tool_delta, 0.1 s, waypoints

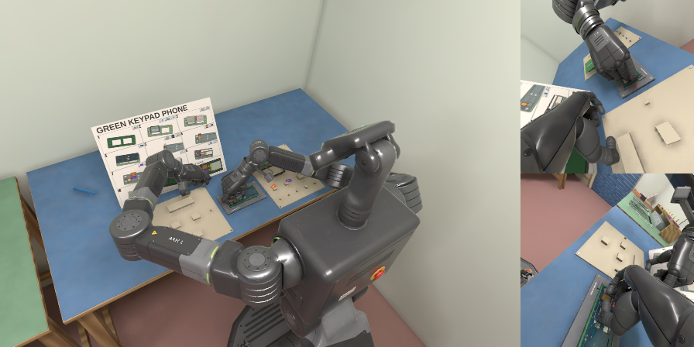R -11 1005 762, 2 100 -2, -86 0 -52, 3, tips 18 33 106, 18 59 108, 6 44 66, -10 42 59, -21 40 54. L -153 983 785, 0 100 0, -79 0 -61, 29, tips 16 -16 107, 16 -78 108, 6 -44 74, -10 -40 66, -22 -39 60. Base. Camera 1015, 6 74 67, 100 -9 0

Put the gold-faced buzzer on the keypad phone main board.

R500500499500499499497t500502499i500498499m500500500r501500500l500500500 L500500500499500499501t500498500i500500500m500500500r500500499l500500500 B500500500
